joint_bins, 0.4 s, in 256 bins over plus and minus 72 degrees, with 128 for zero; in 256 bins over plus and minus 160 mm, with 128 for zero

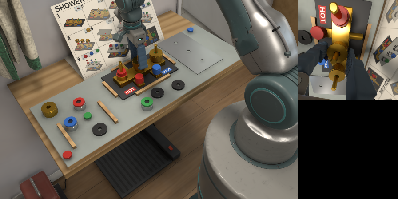R joints -3 43 99 -1 38 102, 601 26 81, 0 -1 -100, 99 -15 0, 55. Torso joints 185. Camera -152 469 773, 57 -38 -73, -58 -81 -4

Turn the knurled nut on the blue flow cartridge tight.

124 127 130 129 127 44 156 128
